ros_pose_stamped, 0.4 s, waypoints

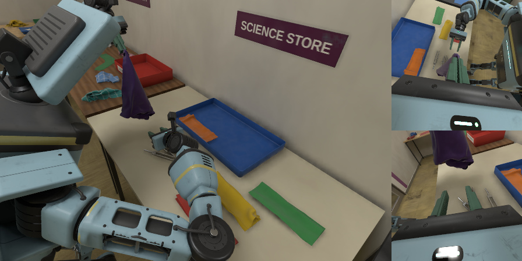R 455 -43 179, 9 93 -35, 99 -10 0, 40. L 462 156 446, -2 -77 -64, -100 3 0, 2. Base. Camera 119 -638 714, 53 58 -62, 75 -66 2
right_pose: {position: {x: 0.4547, y: -0.0427, z: 0.1791}, orientation: {x: -0.610, y: -0.551, z: -0.422, w: 0.381}}
right_gripper: {position: 0.0402}
left_pose: {position: {x: 0.4622, y: 0.1560, z: 0.4465}, orientation: {x: 0.631, y: -0.651, z: 0.295, w: 0.303}}
left_gripper: {position: 0.0016}
base: {forward: 0.0000, left: 0.0000, turn_left: 0.000}

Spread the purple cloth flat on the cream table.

right_pose: {position: {x: 0.4500, y: -0.0443, z: 0.1829}, orientation: {x: -0.581, y: -0.532, z: -0.456, w: 0.414}}
left_pose: {position: {x: 0.4608, y: 0.1490, z: 0.4471}, orientation: {x: 0.637, y: -0.645, z: 0.297, w: 0.300}}
left_gripper: {position: 0.0000}
